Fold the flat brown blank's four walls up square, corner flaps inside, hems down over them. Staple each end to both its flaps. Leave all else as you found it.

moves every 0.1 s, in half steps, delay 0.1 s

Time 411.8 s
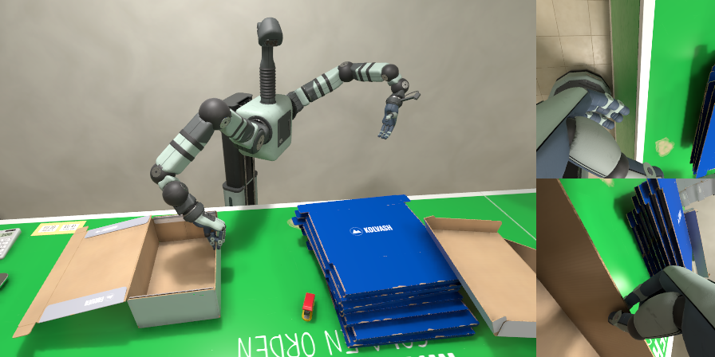C532 R459667422503596471600500510000t513536604i514546605m505537554r492534549e461580466 L617627543443522421487403482068t513501604i517421606m504420605r489420602e592589626

R487498457498514500500e492522486
R491498472e495514491
R496498489500504500500r500501499
hold
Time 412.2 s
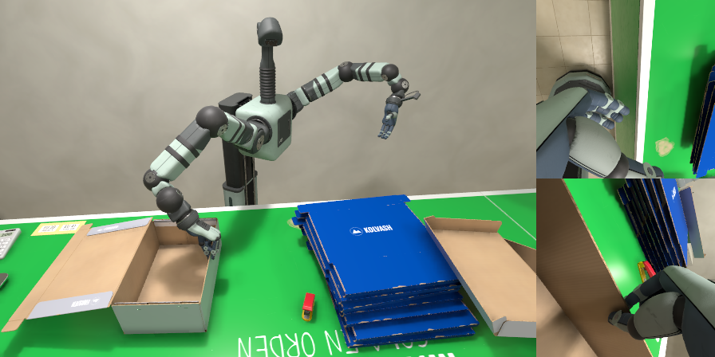C532 R457667413501596471600500502000t513536604i514546605m505538553r492535547e459584464 L617627543443522421487403482068t513501604i517421606m504420605r489420602e592589626

hold
Rt501510496i502491496
Rt500503499i500497499
Rt500499500i500501500
hold
Rt500499500
Rt500499500i500501500
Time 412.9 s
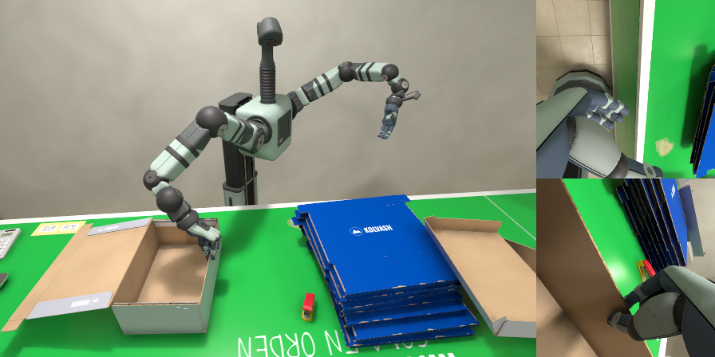C532 R457667413501596471600500501000t513534604i514548605m505538553r492536547e458584464 L617627543443522421487403482068t513501604i517421606m504420605r489420602e592589626

Rt500497500i499503500
Rt500492500i499507500m500499502r500499503
Rt500488500i499510500m500498504r500499504
Rt500487500i500511500m500499506r500499504
Rt500488500i500510500m500500505r500499505
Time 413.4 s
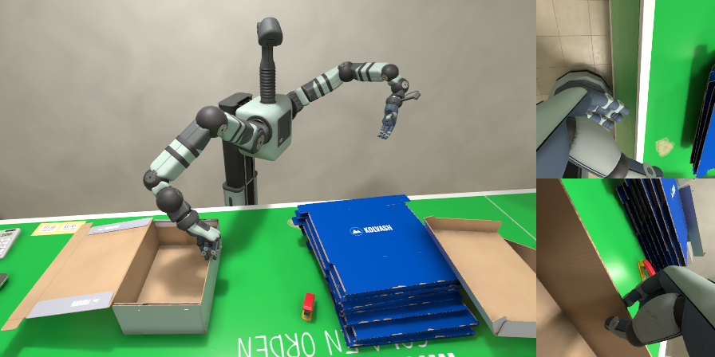C532 R457667413501596471600500501005t513527604i513554605m505537555r492535549e458584464 L617627543443522421487403482068t513501604i517421606m504420605r489420602e592589626

Ri500505500m500500504r500499504
Rm500500503r500499504
Rr500500502
R499494504i500501500
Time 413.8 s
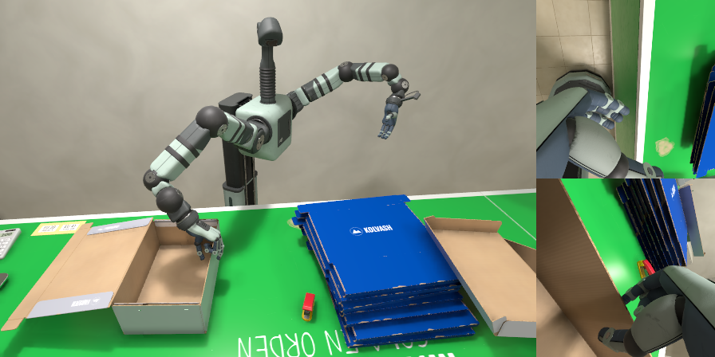C532 R457667413501596471600500501021t513516604i513563605m505536561r492534554e458584464 L617627543443522421487403482068t513501604i517421606m504420605r489420602e592589626

R499476504t500496500i500504500m500500501
R499454504t500498500i500502500
R504434513t500495500i500504500e517470517
R510420524t500493500i500506500e528460523
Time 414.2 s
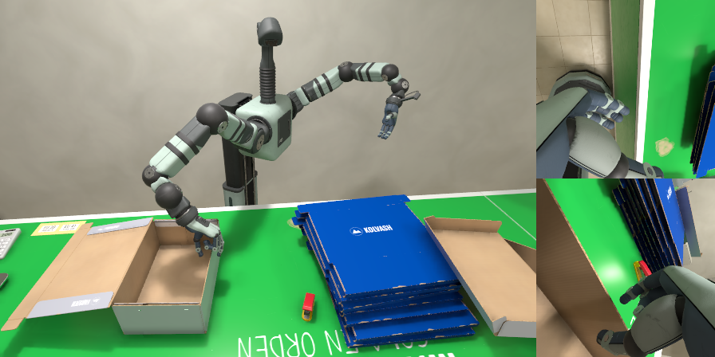C532 R457660413501596471600500501025t513514604i513565605m505536562r492534555e460580466 L617627543443522421487403482068t513501604i517421606m504420605r489420602e592589626

R521420542t500490500i500510500e536446537
R530426560e540436552
R537440576e545432565
R539456578e545438569
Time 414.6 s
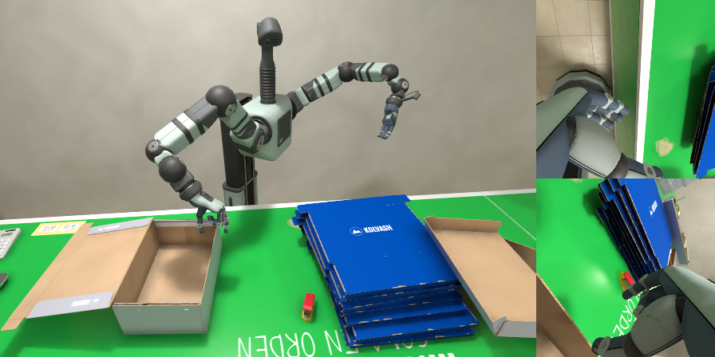C532 R461646421500596471600500501038t513505604i513574605m505536562r492534555e466570473 L617627543443522421487403482068t513501604i517421606m504420605r489420602e592589626

R525476551e527464543
R507492518e510490514
Re502500502
hold
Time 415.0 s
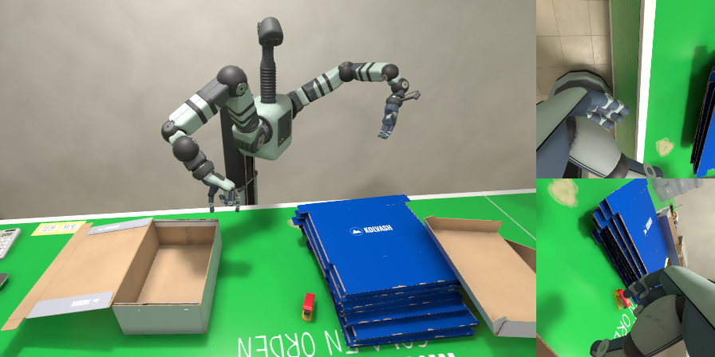C532 R467639432501595470600500501040t513503604i513575605m505536562r492534555e472562483 L617627544443522421487402482068t513501604i517421606m504420605r489420602e592589626

hold
hold
hold
R499498504
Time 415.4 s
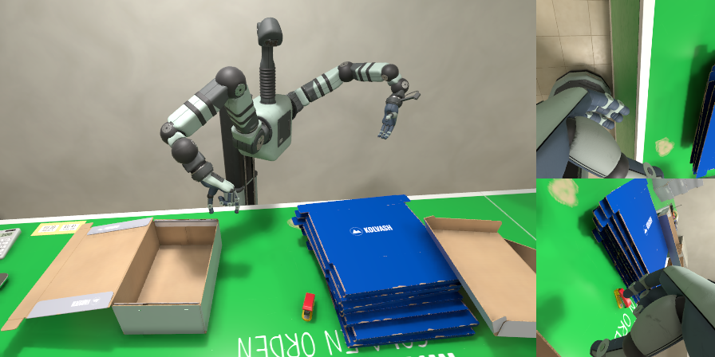C532 R467640432501596471600499501040t513503604i513575605m505536562r492534555e472562483 L617627543443522421487403482068t513501604i517421606m504420605r489420602e591589626

hold
hold
R498498502500500502500
hold
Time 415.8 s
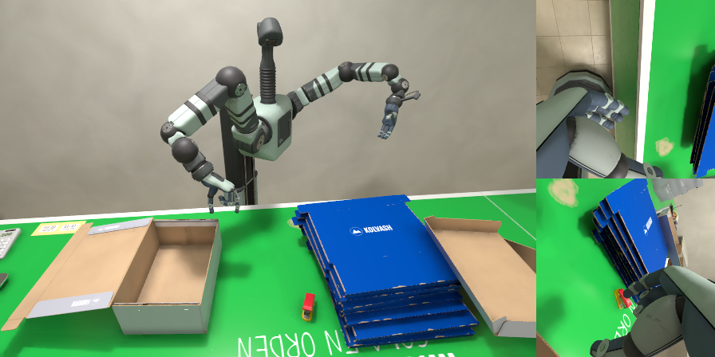C532 R467640432501596471600499501040t513503604i513575605m505536562r492534555e472562483 L617627543443522421487403482068t513501604i517421606m504420605r489420602e591589626

R499498504
hold
hold
hold
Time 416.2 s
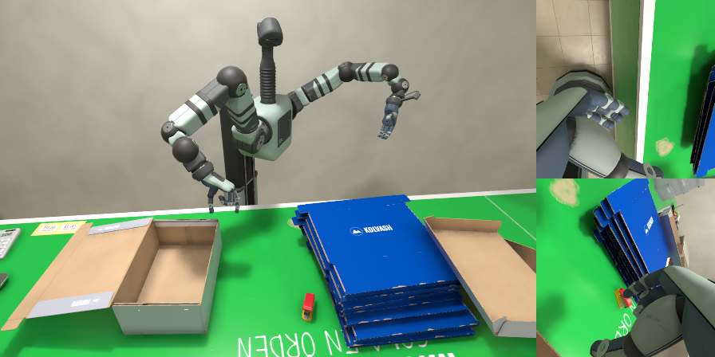C532 R467640432500596471600500501040t513503604i513575605m505536562r492534555e473562483 L617627544443522421487403482068t513501604i517421606m504420605r489420602e591589626

hold
hold
hold
hold
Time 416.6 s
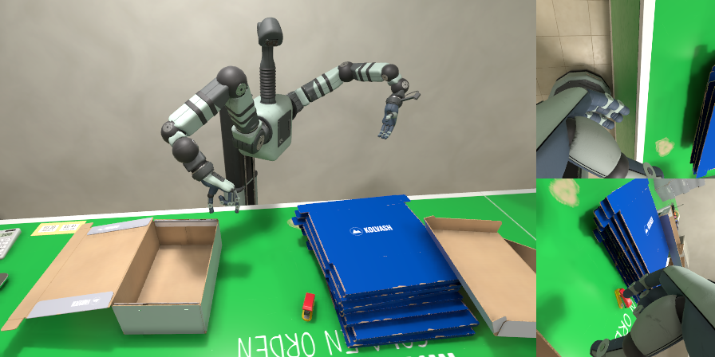C532 R467640432500596471600500501040t513503604i513575605m505536562r492534555e473562483 L617627544443522421487403482068t513501604i517421606m504420605r489420602e591589626

done
